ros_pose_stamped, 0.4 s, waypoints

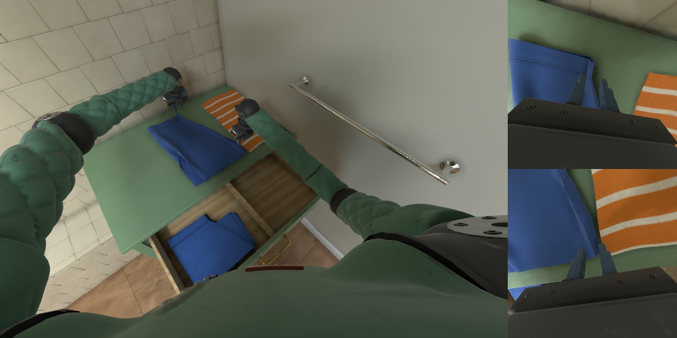R 775 -95 900, 20 15 -97, 47 -88 -4, 25. L 1066 200 906, 25 16 -95, 48 -88 -2, 25. Base. Camera 136 -16 1604, 54 -12 -83, -21 -98 0
right_pose: {position: {x: 0.7751, y: -0.0951, z: 0.8995}, orientation: {x: -0.963, y: -0.240, z: -0.115, w: 0.050}}
right_gripper: {position: 0.0249}
left_pose: {position: {x: 1.0659, y: 0.2000, z: 0.9064}, orientation: {x: -0.959, y: -0.242, z: -0.143, w: 0.049}}
left_gripper: {position: 0.0254}
base: {forward: 0.0000, left: 0.0000, turn_left: 0.000}

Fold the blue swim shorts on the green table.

right_pose: {position: {x: 0.7741, y: -0.0888, z: 0.8550}, orientation: {x: -0.965, y: -0.242, z: -0.101, w: 0.024}}
right_gripper: {position: 0.0219}
left_pose: {position: {x: 1.0729, y: 0.2105, z: 0.8626}, orientation: {x: -0.958, y: -0.243, z: -0.145, w: 0.035}}
left_gripper: {position: 0.0224}
